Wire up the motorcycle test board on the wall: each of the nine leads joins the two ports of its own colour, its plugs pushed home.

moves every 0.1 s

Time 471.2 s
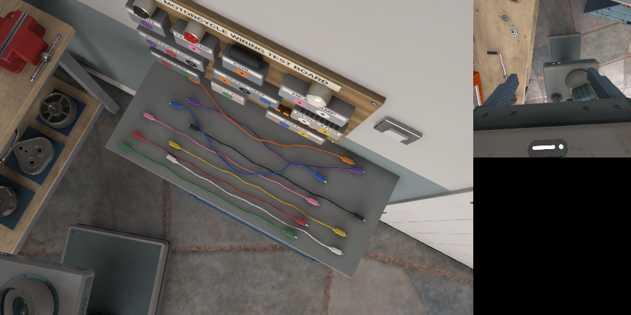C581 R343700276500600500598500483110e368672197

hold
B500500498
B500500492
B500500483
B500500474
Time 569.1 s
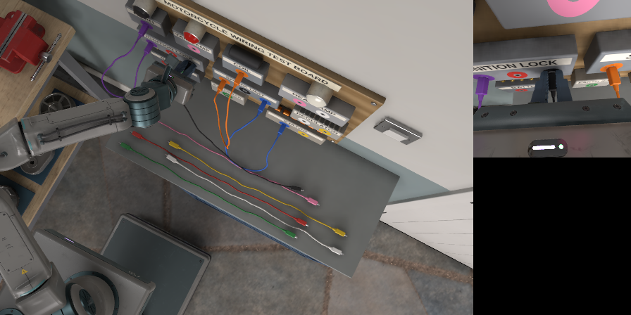C581 R471778355533568565589500454011e376714278

R501498500
hold
R501498501
hold
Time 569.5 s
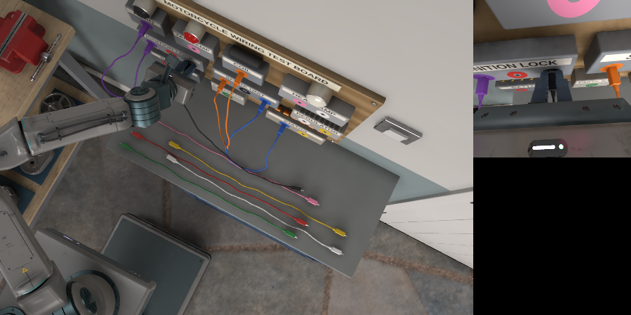C581 R471778355533569565589500454011e375715278

R501498501500501500510
R501498501500500500507
hold
R500499501
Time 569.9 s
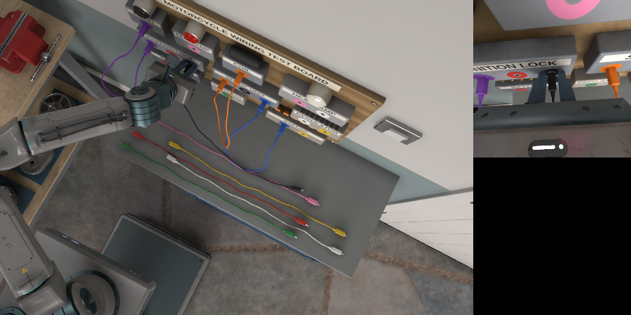C581 R471777355533569564589500454018e375714278

R499499498
R492499486
R486501474
R488505478
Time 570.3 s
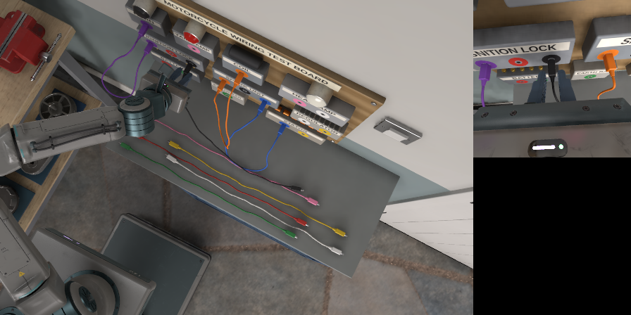C581 R467777348533569565589500455018e372712274

R495510491
R501509500
hold
R501500498500501500500
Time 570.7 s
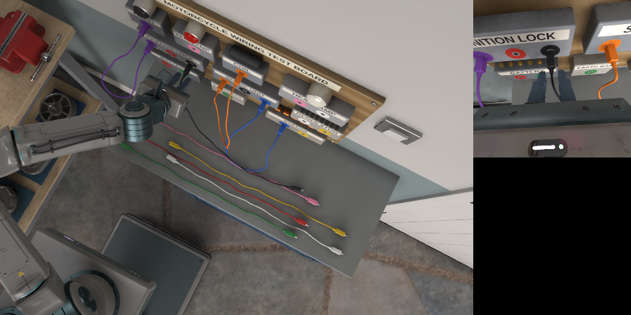C581 R467780347533569565589500454018e371712274

R500500499500501500482
hold
hold
hold
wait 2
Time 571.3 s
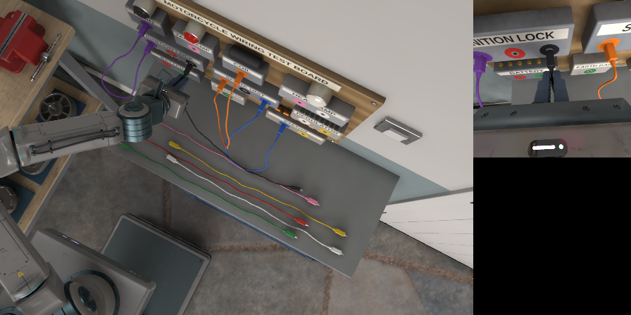C581 R467780347534569564589500454005e371712274

R501500505e501504504
R504500509e503506507
R506501514501499500500
R508502517502499499500
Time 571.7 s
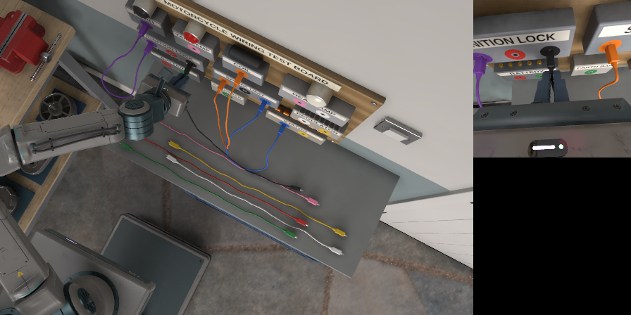C581 R467780348533569564589500454006e372713276

R509501519
R509501520
R510501519
R509501519503500499500
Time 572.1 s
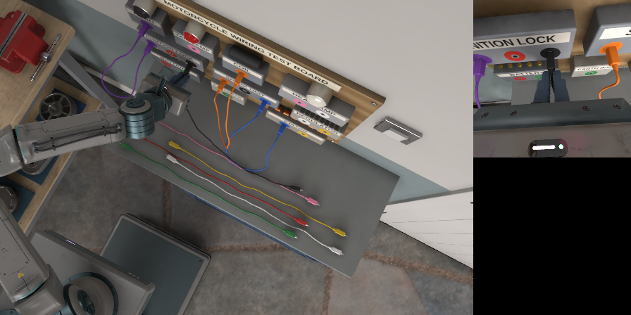C581 R468781349533569564589500454006e373714276

hold
R509501519
R508501517
R505499509501500499500
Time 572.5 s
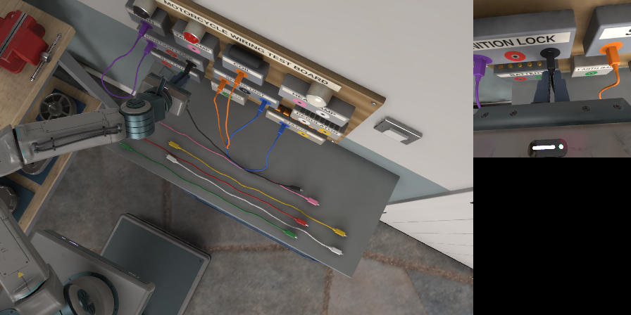C581 R468781349533569564589500454006e373714276

R501498501
R500498499501500500500
R500498499
hold
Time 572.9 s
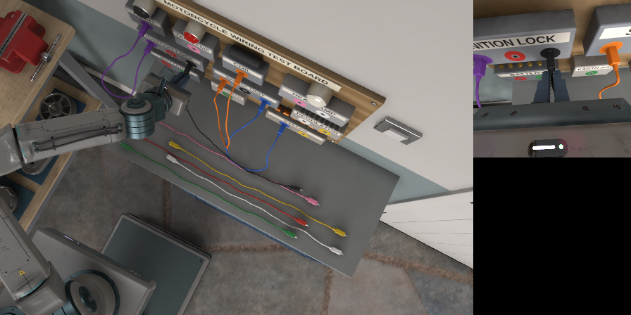C581 R467781349533569564589500454006e372712275

R500498500
R500498500500500499517
hold
hold
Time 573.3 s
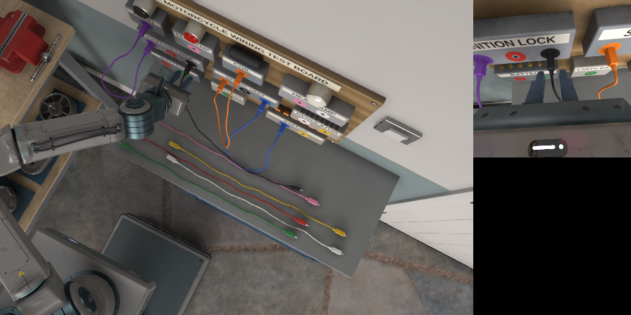C581 R467780349533569564589500454023e372712275

hold
R499500499
R497497493
R493494486e491495491
R486492473500502500500
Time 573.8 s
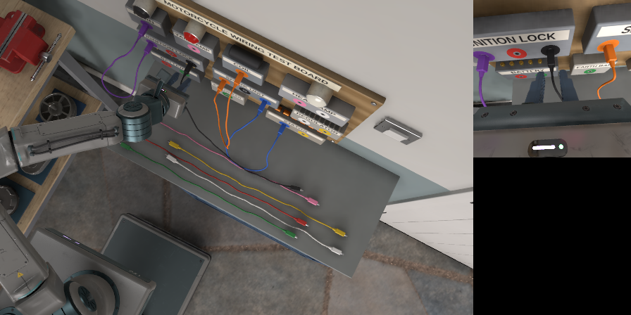C581 R466779347533569564589500454023e370711273

R480492462500504500500
R476494453501508500500
R475498450501512500500e462492462
R475501449500514500500e460497460
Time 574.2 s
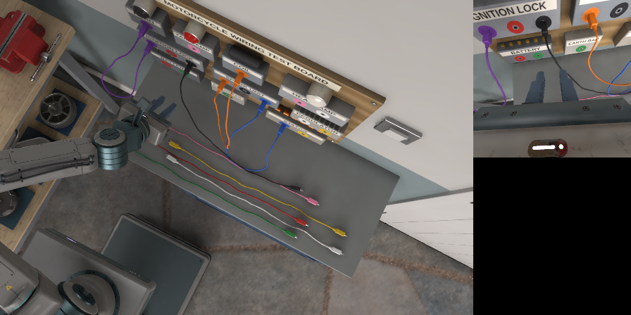C581 R457776328540568561584500445023e357706259

R480503448500515500500e463500461
R494507447500516500500e474503473
R510513448500517500500
R528519457500517500500
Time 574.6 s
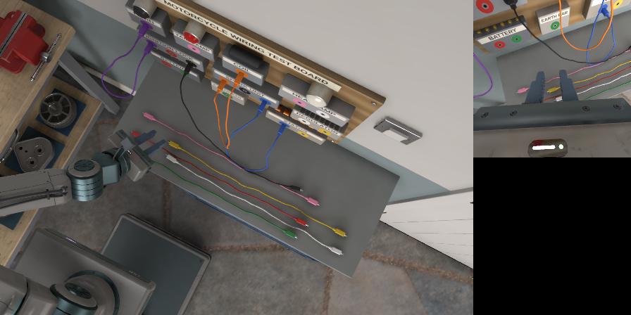C581 R454779306553568551570500428023e346707248

R541523467500517500500
R549524474499517500500
R549524476499516500500
R548523477500516499500
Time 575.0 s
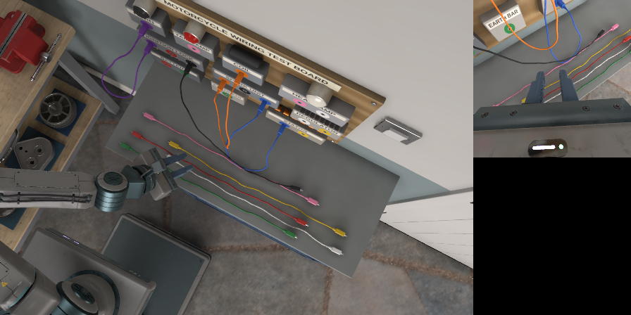C581 R473789294563568537550500414023e354715265

R548523477500516499500
R548523477500516500500
R548523477500516500500
R548522477500516499500
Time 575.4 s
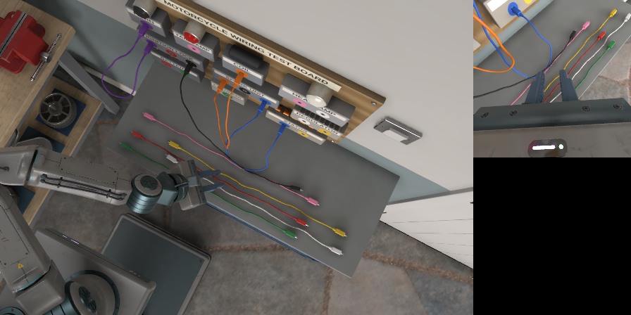C581 R493799285570568521529500404023e371726283

R547522477500516499500e548520526
R547522477500515500500e551516521
R548523478500515500500e553515517
R548523480500516499500e554513512
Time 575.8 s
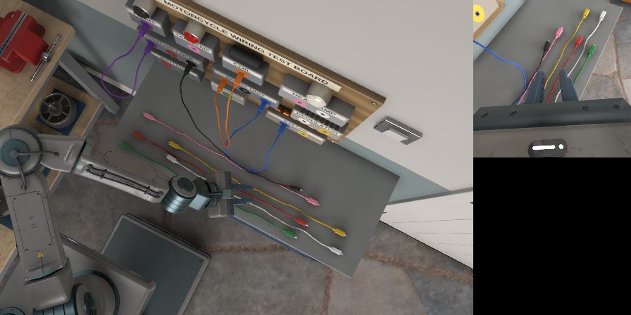C581 R511807277573568507509500400023e392734293

R548523482500516499500
R548523491500515500500
R547523501500515500500
R541517515500511500500e580452463
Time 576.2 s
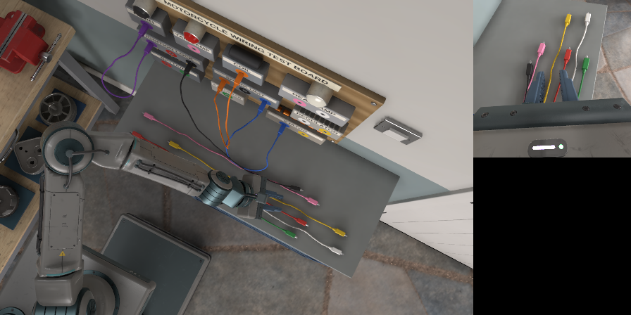C581 R534819272573567487483499401023e418731292

R533510525500507500500
R523504526500504500500
R514503522500502500500
R505503515
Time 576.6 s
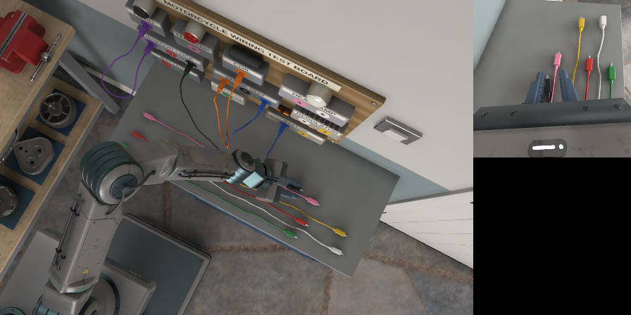C581 R545822282572567482476500403023e442719279

R502502506
hold
hold
R498500500
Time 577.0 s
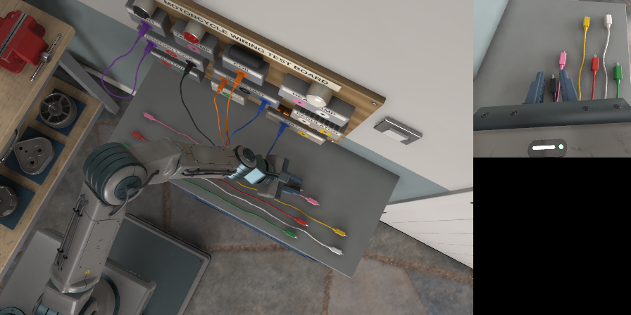C581 R545822283572567482476500403023e443719279

R495503501
R490507502
R484516504
R483522505
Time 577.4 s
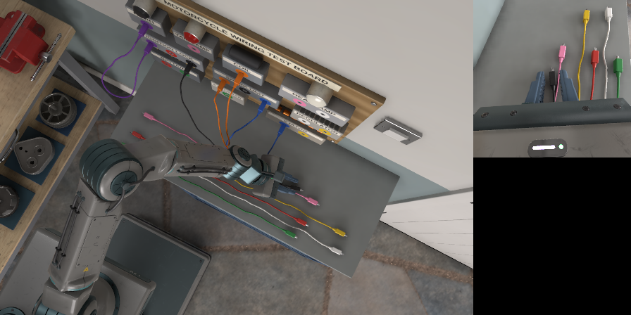C581 R541825284572567482476500403023e440722282

R495521503
R511514498
R517507494
R513503495
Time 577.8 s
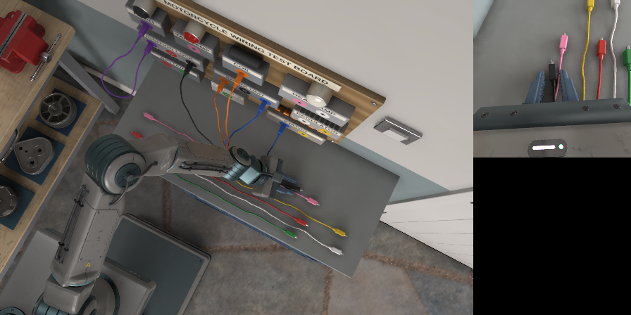C581 R543832284572567482476500403023e441728284

R506501498
R502500500
hold
R500499501500499500477
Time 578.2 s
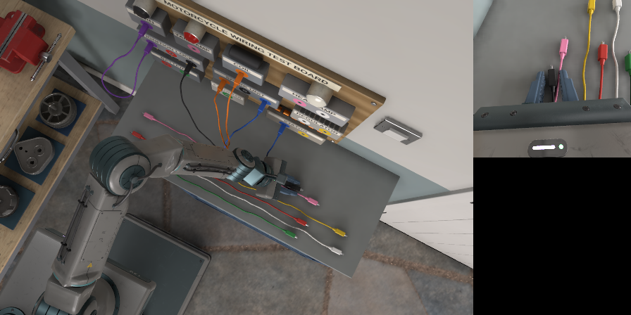C581 R545832284572567482476500403023e443728284

hold
hold
hold
hold
hold
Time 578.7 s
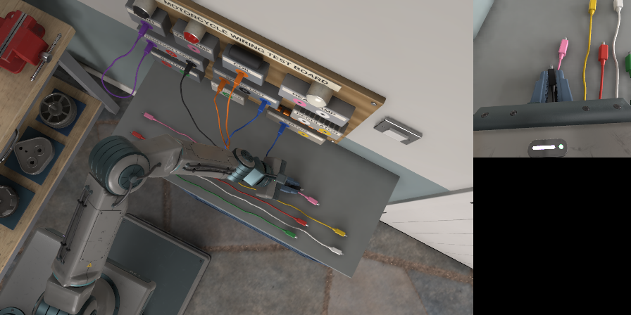C581 R544832284572567483477500403012e443728284

hold
hold
hold
hold
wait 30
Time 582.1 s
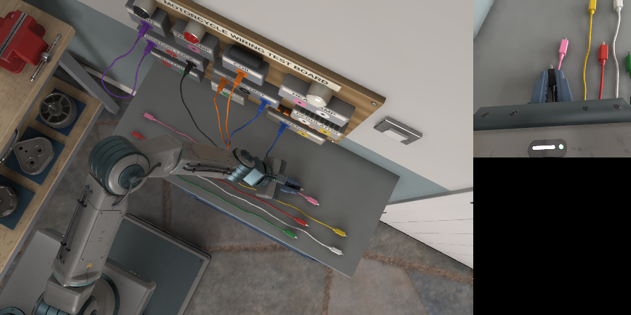C581 R544832284572567483477500403012e443728284

R499493499
R498484497
R494473489500496500500e480484500
R490467480500492500500e457497515
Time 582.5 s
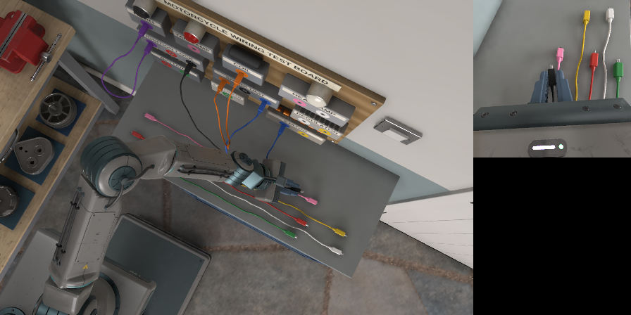C581 R543824280573567486481500402012e439724283

R485466478500490500500e441520530
R484467481500489500500e444531530
R485468485500487500500e459525519
R479465488500485500500
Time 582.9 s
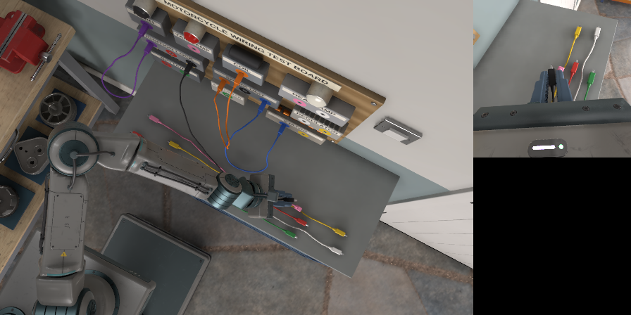C581 R536811273573568498498499400012e418732293

R469462493500482500500
R459462503500481501500
R455466511500480501500
R455469515500480501500
